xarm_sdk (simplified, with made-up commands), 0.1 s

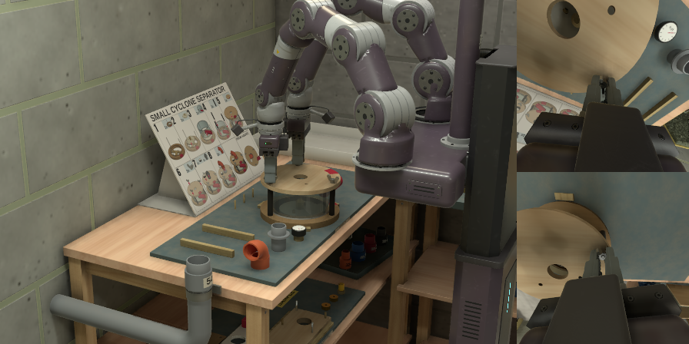R 429 -169 138, 0 0 -100, 24 -97 0, 12. L 431 -5 137, -1 0 -100, -35 94 0, 12. Base. Camera -493 1801 876, 44 -83 -34, -88 -47 0
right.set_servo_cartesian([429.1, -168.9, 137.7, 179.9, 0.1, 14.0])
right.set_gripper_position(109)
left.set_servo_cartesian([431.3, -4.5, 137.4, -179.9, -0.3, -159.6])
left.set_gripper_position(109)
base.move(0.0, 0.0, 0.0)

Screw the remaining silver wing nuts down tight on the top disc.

right.set_servo_cartesian([429.9, -169.7, 137.9, 180.0, -0.3, 9.5])
right.set_gripper_position(0)
left.set_servo_cartesian([431.7, -3.9, 137.6, -179.5, -0.3, -163.4])
left.set_gripper_position(0)
base.move(-0.1, 0.0, 0.0)
